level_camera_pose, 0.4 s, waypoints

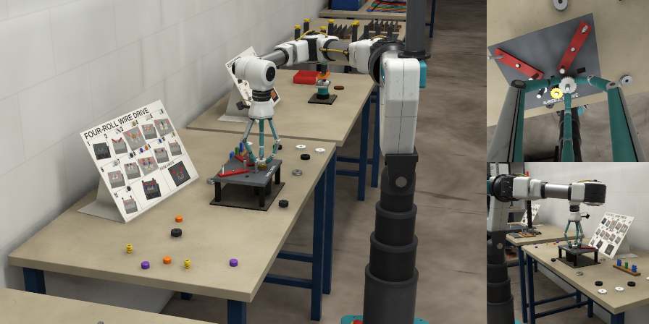R 53 811 2201, 0 100 0, 89 0 47, 32, tips 0 -22 199, 19 11 199, -19 11 199. Base. Camera 927, 0 35 94, 100 1 0
R513703800500600500589500547032t500500500i500500500m500500500 B500500500

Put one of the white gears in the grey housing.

R513705800500600500589500547017t500507498i491495497m508495497 B500499500
